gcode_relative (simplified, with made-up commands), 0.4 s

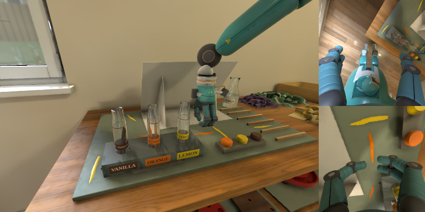R 357 -482 62, -1 -1 -100, -80 60 0, 21, tips 0 -20 130, 12 19 131, -12 18 131. L 439 -22 429, 1 0 -100, 0 -100 0, 126, tips 0 75 145, 12 -74 147, -12 -74 147. Base. Head -46 21. Camera 173 -67 294, 65 -67 -36, -72 -70 0

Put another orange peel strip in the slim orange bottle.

T1 G91 G1 X-0.6 Y0.2 Z-1.3 A0.0 B0.0 C0.0 S21.7
